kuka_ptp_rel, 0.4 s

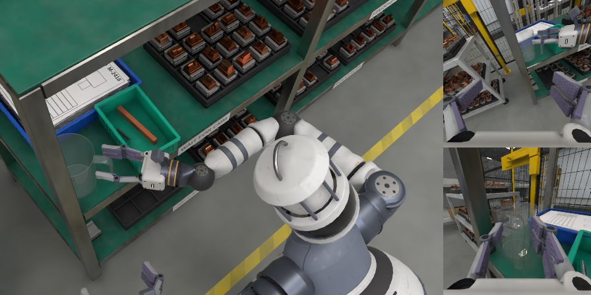R joints 131 0 90 89 -3 48 91, 610 227 662, 75 66 -3, 66 -75 -3, 55. L joints 29 57 -88 144 100 96 0, 353 386 727, 91 -10 -40, -24 -92 -31, 120. Torso joints 79. Camera 95 493 1737, 30 -41 -86, -67 -73 12

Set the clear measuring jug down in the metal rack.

R: PTP_REL {A1 6.27, A2 7.86, A3 3.28, A4 17.95, A5 8.90, A6 10.60, A7 -2.87}
R: GRIP(92.7)
